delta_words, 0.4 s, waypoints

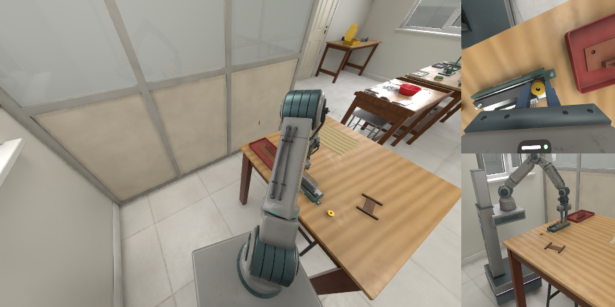R 359 687 536, -1 100 0, -22 0 98, 27. Base. Camera 1514, 0 71 70, 100 0 0

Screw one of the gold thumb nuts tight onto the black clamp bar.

R right 0 tipnear 1 cw 55 close 27 B500500500
